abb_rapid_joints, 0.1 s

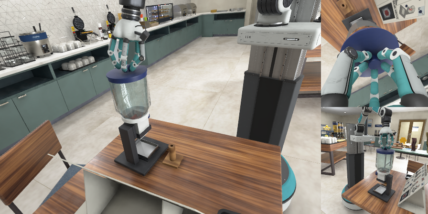R joints 12 47 65 -6 53 50, 783 -174 1171, 24 -14 -96, 48 -85 24, 32, tips 0 -24 146, 23 -7 146, 14 19 146, -15 20 146, -22 -7 146. Torso joints 849. Base. Camera 1093 398 1347, -54 -69 -48, -75 65 -10
MoveAbsJ [12.0,47.1,64.5,-5.9,53.2,50.4], vmax, fine, tool0;
g_MoveTo 31.9;
Set_thumb [0.0,-23.7,145.6];
Set_index [22.8,-7.2,146.2];
Set_middle [13.8,19.2,145.7];
Set_ring [-14.5,19.7,146.5];
Set_little [-21.8,-6.9,145.8];
Set_torso [849.1];
Set_base [0.0,0.0,0.0];

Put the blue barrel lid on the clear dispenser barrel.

g_MoveTo 37.4;
Set_thumb [0.0,-25.7,146.6];
Set_index [24.8,-8.2,146.2];
Set_middle [15.8,21.2,146.7];
Set_ring [-16.0,22.0,146.3];
Set_little [-25.4,-8.2,146.4];
Set_base [0.0,0.1,0.0];
